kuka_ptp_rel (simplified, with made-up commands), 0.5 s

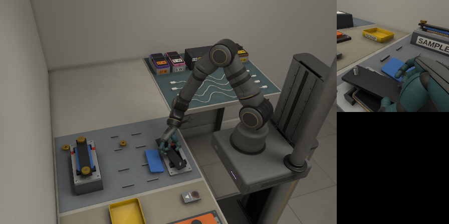R joints 58 35 13 125 -116 -50 79, 363 -84 34, -10 59 -80, 98 19 2, 27, tips 13 12 91, 13 67 91, 5 36 62. Torso joints 558. Base. Camera 691 717 988, -27 -72 -64, -95 32 4

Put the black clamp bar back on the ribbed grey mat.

PTP_REL {A1 0.03, A2 0.26, A3 -0.03, A4 -0.02, A5 0.09, A6 0.10, A7 -0.28}
GRIP(19.8)
SET_thumb({thumb_x 1.0, thumb_y 4.9, thumb_z 0.1})
SET_index({index_x 0.9, index_y -6.4, index_z 0.1})
